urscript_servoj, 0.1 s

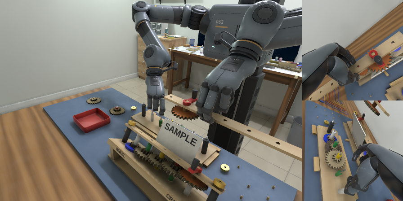R joints 79 66 -102 122 46 -30 50, 518 -58 906, 0 0 -100, 67 74 0, 28, tips 17 16 108, 27 77 109, 6 44 75, -13 40 66. L joints 80 81 -83 122 59 -59 71, 602 199 1047, 0 -1 -100, -100 0 0, 24, tips 17 -27 123, 25 -68 124, 6 -68 124, -14 -43 56. Torso joints 672. Camera 958 362 1260, -62 -64 -45, -73 68 3
servoj([1.3869, 1.1514, -1.7833, 2.1299, 0.8035, -0.5315, 0.8664]) # right
rq_move(180) # right
set_thumb([0.017, 0.016, 0.108]) # right
set_index([0.027, 0.077, 0.109]) # right
set_middle([0.006, 0.044, 0.075]) # right
set_ring([-0.013, 0.040, 0.066]) # right
servoj([1.4025, 1.4062, -1.4448, 2.1233, 1.0305, -1.0345, 1.2376]) # left
rq_move(190) # left
set_thumb([0.017, -0.027, 0.123]) # left
set_index([0.025, -0.068, 0.124]) # left
set_middle([0.006, -0.068, 0.124]) # left
set_ring([-0.014, -0.043, 0.056]) # left
set_torso([0.672])

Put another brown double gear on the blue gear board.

servoj([1.3540, 1.0254, -1.7338, 2.1141, 0.6829, -0.6432, 1.0468]) # right
rq_move(179) # right
set_thumb([0.017, 0.015, 0.108]) # right
set_middle([0.006, 0.044, 0.074]) # right
servoj([1.4077, 1.4077, -1.4417, 2.1235, 1.0390, -1.0384, 1.2334]) # left
rq_move(230) # left
set_thumb([0.020, -0.051, 0.116]) # left
set_index([0.025, -0.056, 0.121]) # left
set_middle([0.006, -0.057, 0.120]) # left
set_torso([0.669])
